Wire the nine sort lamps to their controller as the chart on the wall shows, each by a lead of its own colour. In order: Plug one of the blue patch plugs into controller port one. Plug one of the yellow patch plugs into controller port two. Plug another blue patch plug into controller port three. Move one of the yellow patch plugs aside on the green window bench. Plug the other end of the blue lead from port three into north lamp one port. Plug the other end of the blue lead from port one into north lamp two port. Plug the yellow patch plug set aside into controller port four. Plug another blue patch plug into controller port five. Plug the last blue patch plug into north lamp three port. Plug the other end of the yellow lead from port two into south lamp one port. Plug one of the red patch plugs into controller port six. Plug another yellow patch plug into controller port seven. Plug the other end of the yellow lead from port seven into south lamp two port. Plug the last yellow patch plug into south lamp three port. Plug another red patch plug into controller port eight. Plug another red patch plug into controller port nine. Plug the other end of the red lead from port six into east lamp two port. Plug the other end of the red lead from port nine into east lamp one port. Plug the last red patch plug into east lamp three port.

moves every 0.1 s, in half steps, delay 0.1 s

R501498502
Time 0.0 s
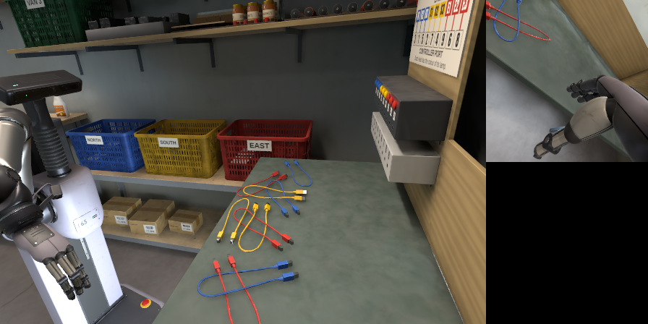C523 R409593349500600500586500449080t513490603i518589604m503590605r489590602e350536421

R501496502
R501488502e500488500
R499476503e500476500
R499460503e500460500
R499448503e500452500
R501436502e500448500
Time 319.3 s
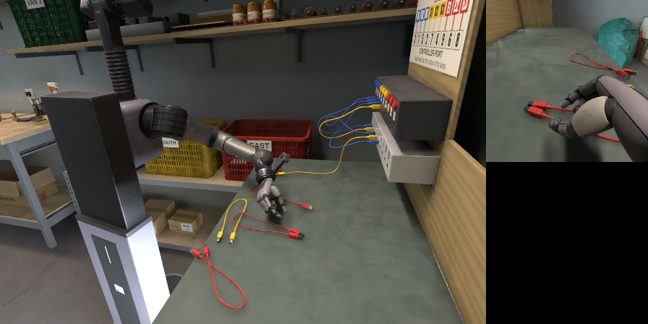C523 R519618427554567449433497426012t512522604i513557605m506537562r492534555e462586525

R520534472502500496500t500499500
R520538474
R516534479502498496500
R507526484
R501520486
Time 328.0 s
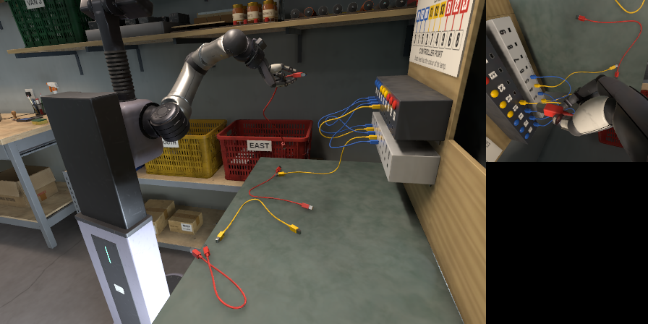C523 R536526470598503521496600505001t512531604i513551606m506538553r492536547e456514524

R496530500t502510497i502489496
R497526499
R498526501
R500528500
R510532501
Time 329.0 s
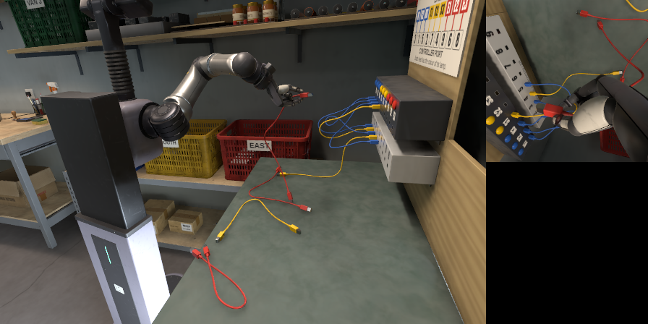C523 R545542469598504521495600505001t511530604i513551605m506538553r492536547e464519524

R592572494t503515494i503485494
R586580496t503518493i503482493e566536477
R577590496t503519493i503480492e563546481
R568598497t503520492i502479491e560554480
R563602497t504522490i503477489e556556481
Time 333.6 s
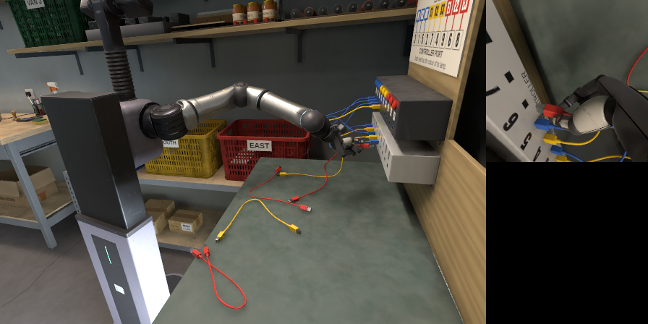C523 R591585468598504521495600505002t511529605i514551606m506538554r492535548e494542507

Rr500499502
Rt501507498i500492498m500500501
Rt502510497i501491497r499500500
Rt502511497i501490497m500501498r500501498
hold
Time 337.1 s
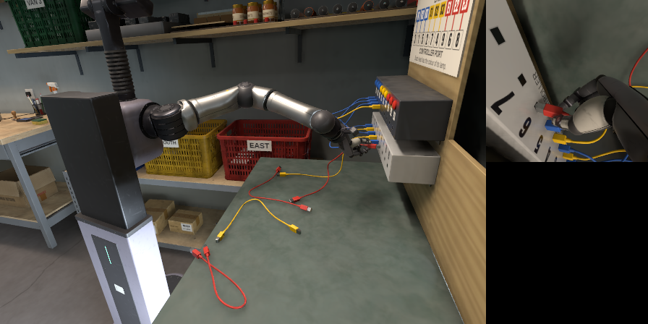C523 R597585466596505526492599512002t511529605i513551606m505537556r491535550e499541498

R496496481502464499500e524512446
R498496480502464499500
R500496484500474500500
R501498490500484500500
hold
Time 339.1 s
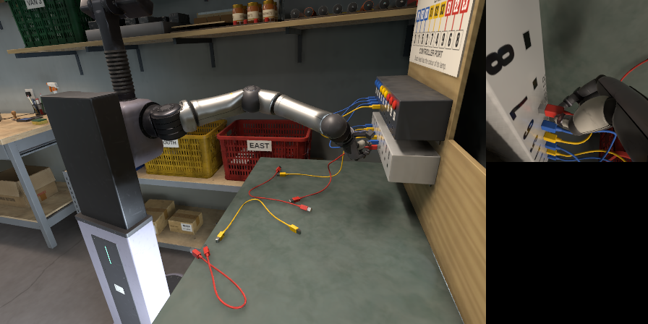C523 R596585463587505549489599511000t510532604i514550605m505537553r491536547e503543488

hold
R504496500
R508496498
R510496497
R510496497
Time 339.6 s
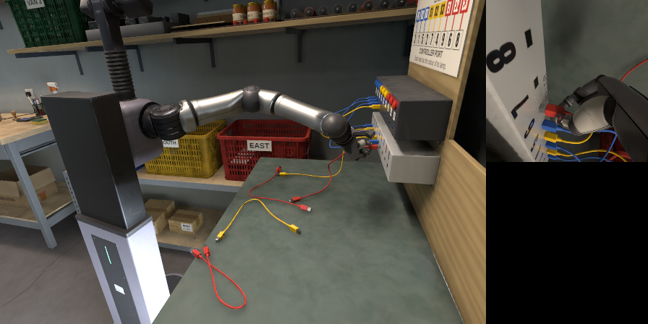C523 R597585463587505549489599510000t509532604i514550605m506537553r491536547e504543487

R508496498
hold
hold
R504498500
hold
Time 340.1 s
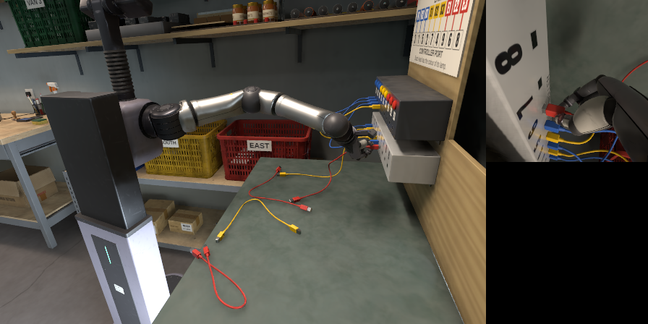C523 R598584463587505549488599511000t509533604i514551605m506537553r491536547e504543486

hold
hold
R506496499
R511496498t511534479i508463476
R516494495
R520496495
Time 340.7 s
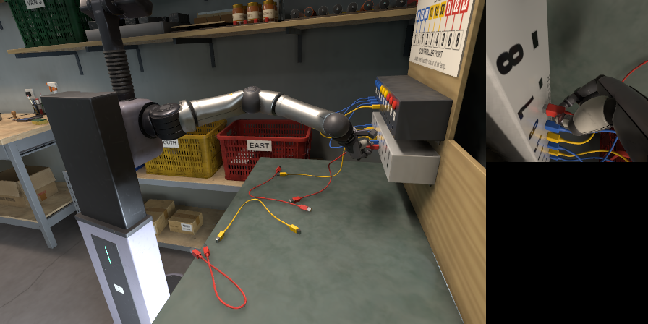C523 R598584463587505549488599511000t509533603i513551605m506537553r491536547e504543485

R523496491
R524498493
R521496492
Rt510533480
hold
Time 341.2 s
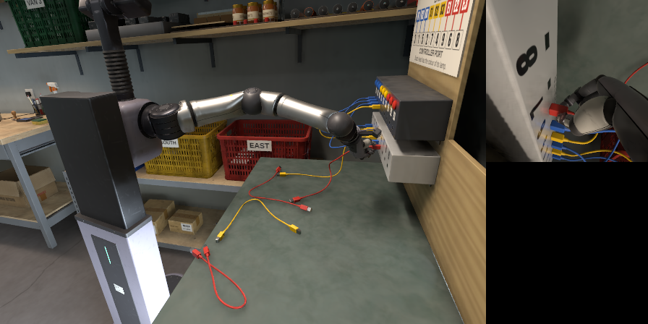C523 R600584462587505549488599511000t507536602i513554606m506537553r491536547e505544482

hold
hold
hold
Rt511529483i508461478
Rt506515494i504479493
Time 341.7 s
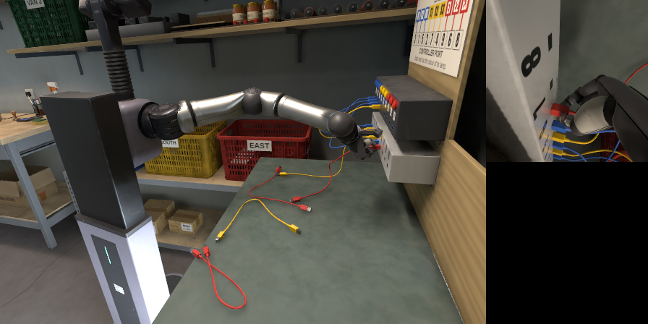C523 R601584461587505549488599511000t505537601i513554606m506537553r491536547e505544481

R511500498t501500500i500500501
R506500499t501498500i499501500
R498500501t501497500i498503499
R488498503t501497500i499504499
R481494504t504493501i500504499m500500502r500499502
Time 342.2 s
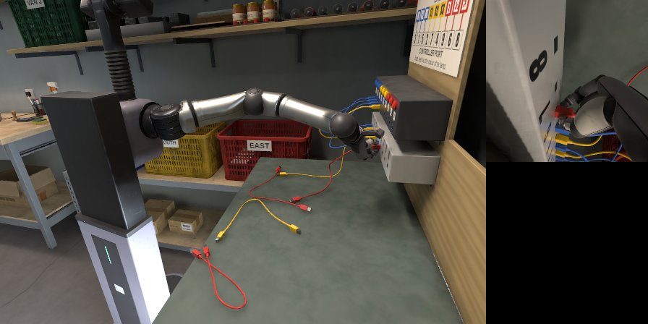C523 R601584461587505548489599511002t504532602i512557606m505537553r491536547e505544482

R472494500t507490502i500500499m500499506r500499504
R464496498t507492502i500498499m500499507r500499504e491494528
R442500497498502501500i500497500m500499506r500499505e485490546
R425502503498504504500m500500504r500499504e481486558
R408506506494508513500r500499504e472480570
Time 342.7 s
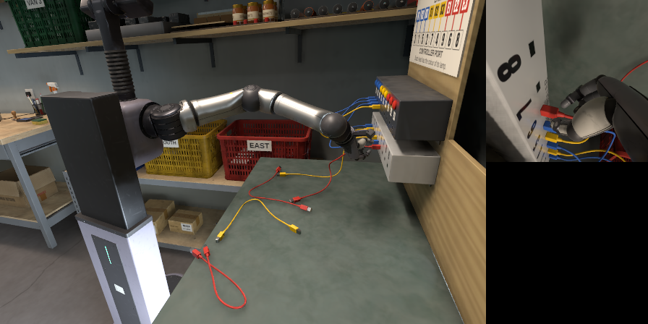C523 R593584461588505547488599510010t512523604i513557605m506536560r491534553e502541490

R397510507491512519500m500500502e466482576
R394516502486520531500m500501502e461490579
R394524498481524539500t501500501e460498575
R399530490478530545500e463508566
R400534485476532549500e466518557
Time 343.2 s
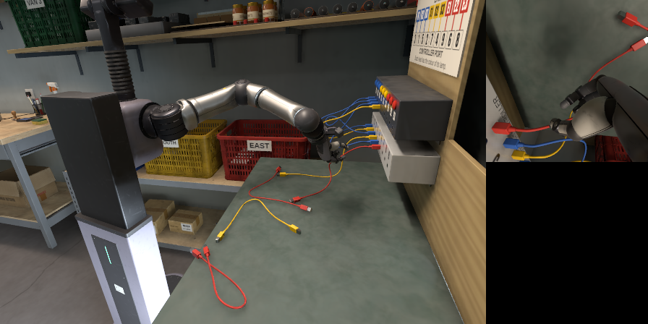C523 R571589460590529533468595503011t512523605i513556605m506537563r491534555e494539506

R403538481474532550500
R402538479474532550500
R403538478474532550500
R403538478474534550500e475538536
R402540476472534551500e477552532
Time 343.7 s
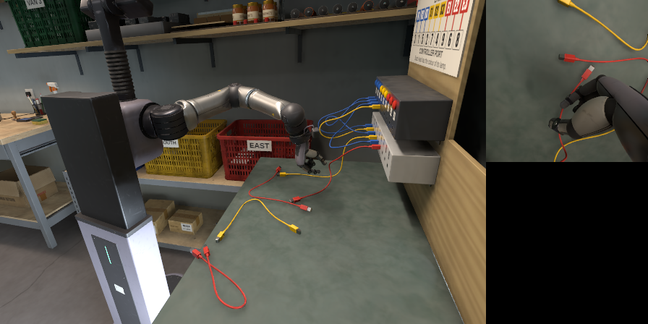C523 R551598455578563505437578498010t513523605i513556605m506537563r491534555e488544516

R400540476472534551500
R399538471471532550500
R398534470471532550500
R396528466470532548500e487554510
R395524464469534549500e486562508
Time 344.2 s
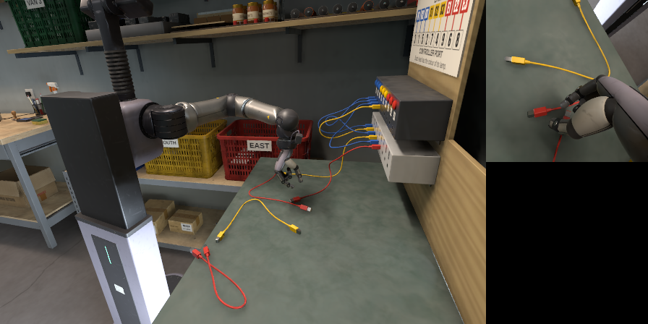C523 R529607448548584474414551503010t513523605i513556605m506537563r491534555e484555520

R394524463468534547500
R393524461469534546500
R392524459469534546500
R392524459469534546500e495566487
R391526458468534544500e493572483
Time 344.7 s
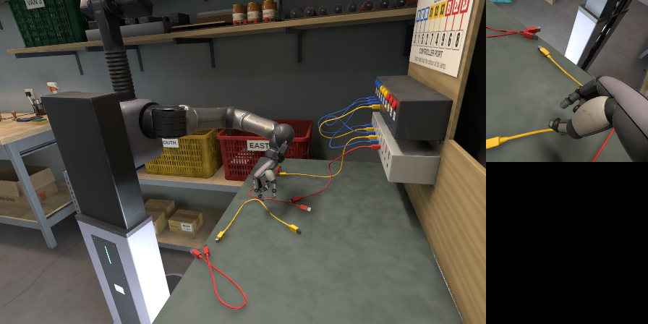C523 R505612439509584447404522517010t513523605i513556605m506537563r491534555e482568520

R392526459470536543500e492572479
R400524461471532538500
R412520466475528533500
R434516474480522526500
R453510484488516519500
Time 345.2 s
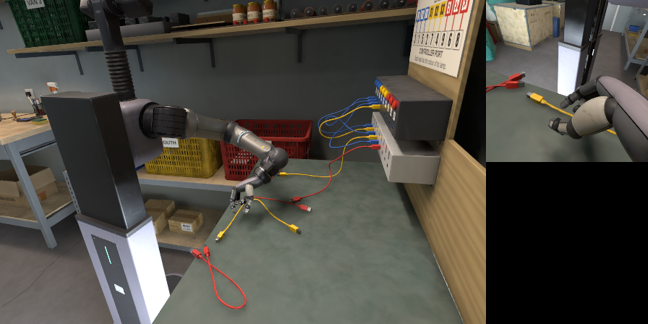C523 R484617431475570433407501536010t513523605i513556605m506537563r491534555e480581516

R474506492
hold
R496500500498500501500
hold
hold
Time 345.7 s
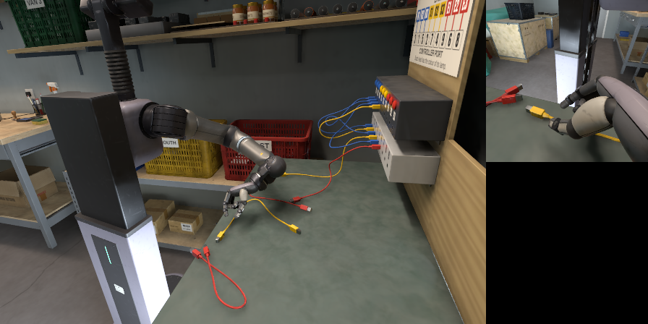C523 R481617429469567432408498540010t513523605i513556605m506537563r491534555e480583515

hold
hold
hold
R500500500
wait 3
R494502497t500496500i500503500
R488508491
R477518481
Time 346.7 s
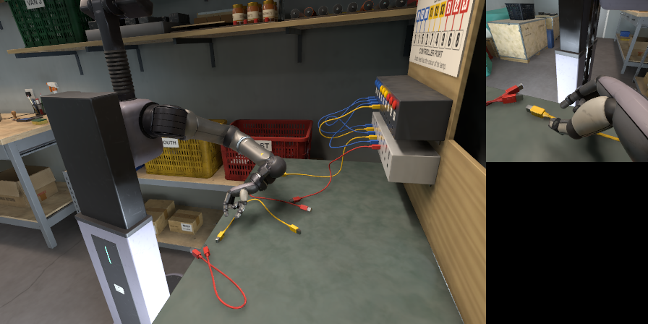C523 R481618429469567432408498540012t513522605i513557605m506537563r491534555e480583514

R469526472500502500500
R465532465e501528478
R468534466
R474532471
R482526478
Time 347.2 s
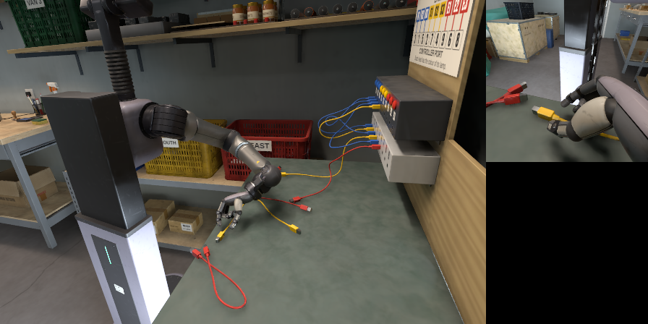C523 R475624423469567432409498540016t512519605i513559605m506537563r491534555e481588510

R489520486
R492514491
hold
hold
hold
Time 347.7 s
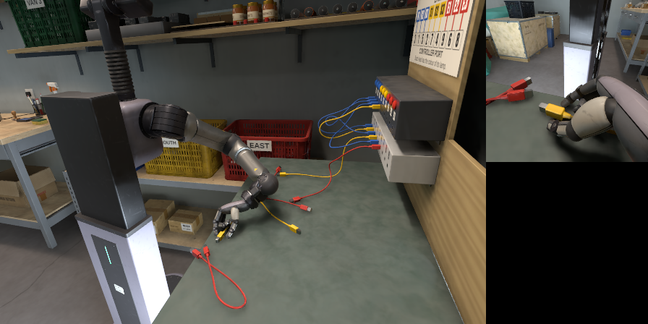C523 R473628420469567432409498540016t514519605i513559605m506537563r491534555e481589509

Rt499500499
Rt499507500i500495500
Ri501489500
Rt499507500i501493500
Rt499510497i501490497m500500499
Rt500520493i503483493m500500497r500500498
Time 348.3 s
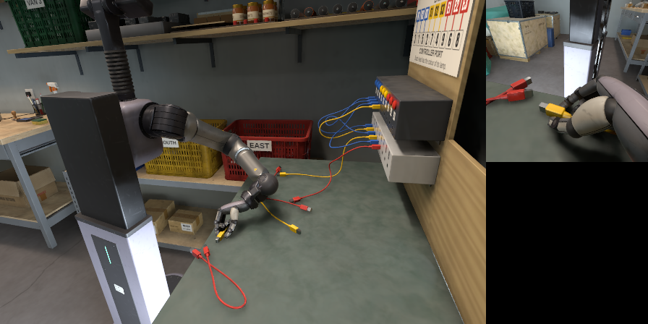C523 R473628420469567432409498540006t514525605i513551606m506537563r491534555e481589509

Rt501524490i504479490
Rt500514495i502487495m500500497r500500497
Rt500511497i501489497m500500497
Rr500500498
R500496500i502489496m500500497r500500498
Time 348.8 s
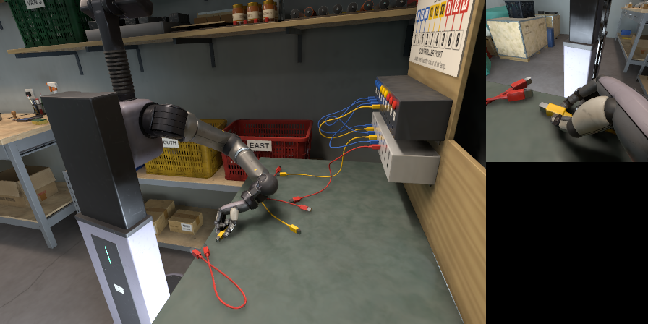C523 R473628420469567432409498540002t514529604i513549605m506537559r491534552e481589509

R500490500r500500498
R500470500
R498450501t501512496m500500498r500501498
R498440501e507484508
R497444502e506486506
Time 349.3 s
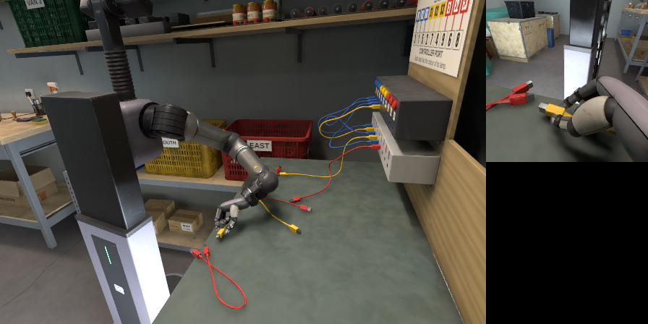C523 R473623420469567432408498540002t513528604i514549605m506537556r491534549e482587510

R497462499m500500498r500501498e504492502
Re503496501
hold
hold
R498498501
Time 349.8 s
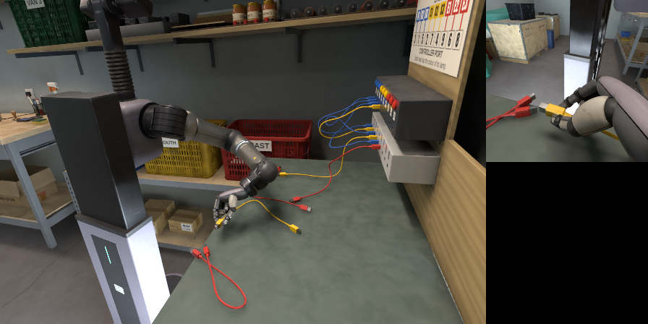C523 R473617420469567432409498540002t513528604i513549605m506537553r491536547e482586510

hold
R502492503
R508484505
R519466509501498495500
R531444514504496486500
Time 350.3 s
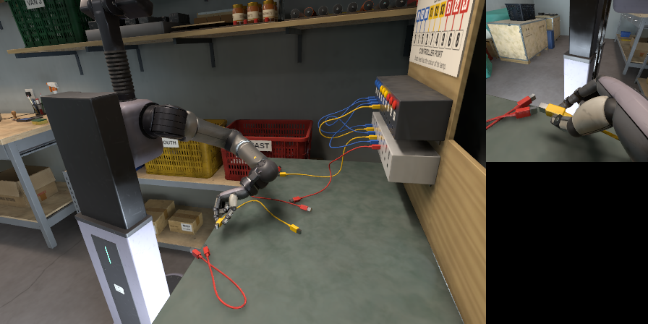C523 R474615420469567432408498540002t513528604i513549605m506537553r491536547e483585511

R544420520505492476500e512450521
R555402526505488465500e511434526
R561390529506482455500t502513495i502488495m500501499r500501500e507424528
R564384530509480448500t502516494i502485494e505414532
R564384530509478444500t502519493i503483493e502414527
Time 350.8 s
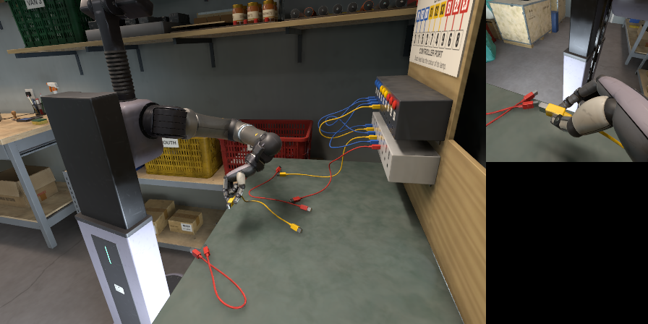C523 R486597425490574433407517533002t513529604i513549605m506538553r491536547e485571516

R565384527509476444500t502521491i504480491e497414527
R565384527506474443500t503523490i505478489e493412520
R564384525507472445500t503525488i504475487e492416518
R561382524505472446500e490416511
R559382521506472448500e490416506
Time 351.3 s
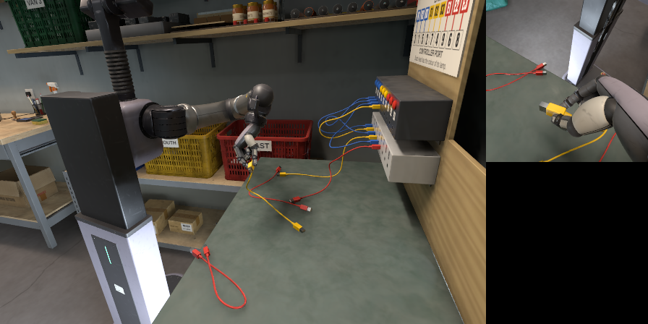C523 R501573431533573440417552519001t513530604i513549605m506538553r491537547e484552521

R559380516505470450500e489416502
R557380513505468450500e488414495
R554378510505466453500e485410490
R552376506506466455500e484406481
R552376506507466456500e472392477
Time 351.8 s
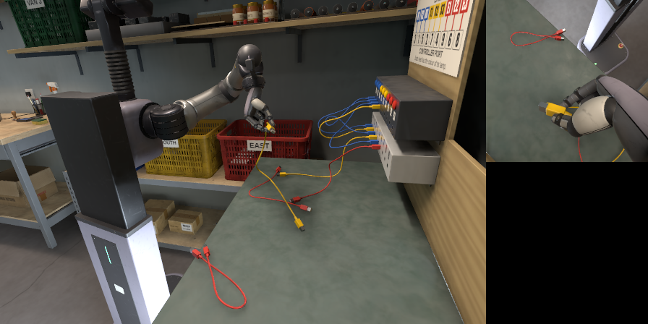C523 R515547435569557455438578505001t513530604i514549605m506538553r491537547e481533519

R553376503508464458500e460384472
R552378506509462460500e446380467
R549384513509462460500e441388463
R546402526512460461500e442412469
R537428548513460462500e449442484
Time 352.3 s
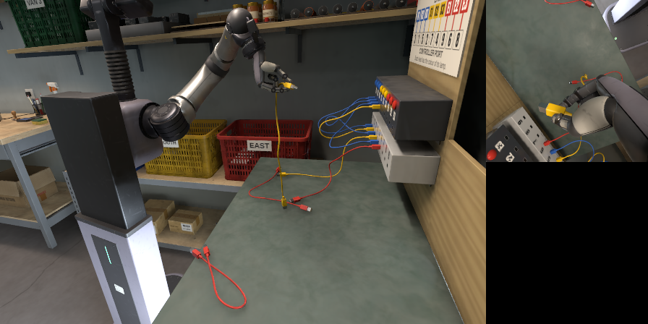C523 R528521437591536480463593498001t513530604i514549605m506538553r491537547e471510513

R529458573514458464500e449470507
R519484598516458465500t503517493i503481492e442490527
R509502609516462468500t502510497i501489496r500500499e442504539
R502514606514466473500t503513496i502486495e445514540
R499522584511474479500t503516494i503483493e458516534
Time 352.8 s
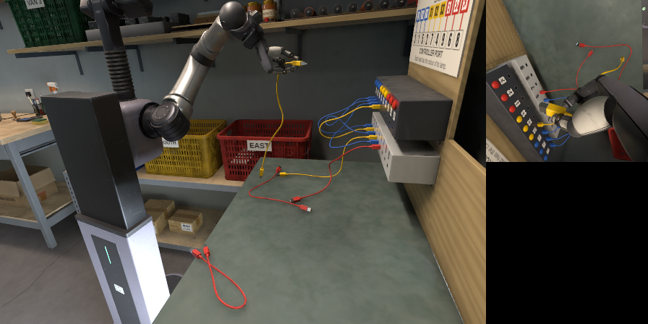C523 R533514456599511511489599501002t513529604i513550605m506538552r491537547e459507517

R498530559508482486500t502520492i504479491e477520528
R497534534505488492500t502523490i505477489e496522521
R499534517t501521492i504479491e504520514
R499532505502498499500t500513496i502487495e505516509
R498528501t501512496e504510507
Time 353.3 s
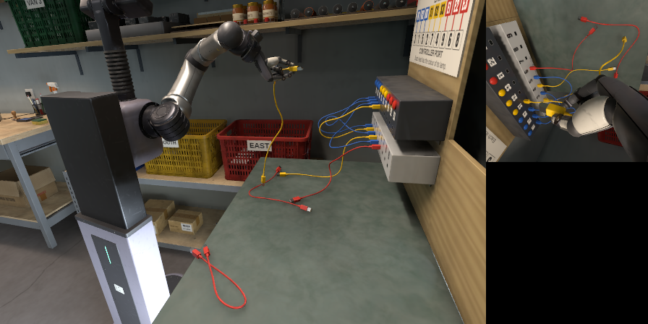C523 R533521466598502522496600505001t513530604i513549605m506538552r491537546e457511522

R496526500i502487496e504510507
R496526500t501512496
R498532501
R498536501t501511497i502487496
R506548499t501510497i502488496
